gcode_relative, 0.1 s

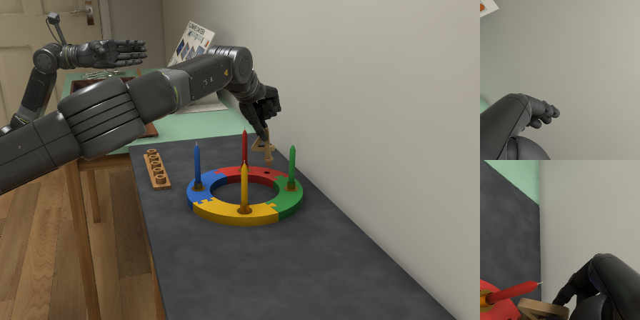R 770 -160 917, 32 -13 -94, 65 75 12, 1, tips 15 35 124, 16 58 125, 7 45 63, -10 43 56, -22 42 51. L 568 203 1072, 29 -95 9, -96 -29 -2, 96, tips 15 12 123, 21 -106 124, 4 -106 125, -13 -107 122, -28 -104 102. Camera 244 -996 1255, 45 81 -38, 87 -49 0

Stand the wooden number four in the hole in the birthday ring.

T1 G91 G1 X0.5 Y-0.3 Z-1.4 A-0.2 B0.0 C-0.2 S0.3
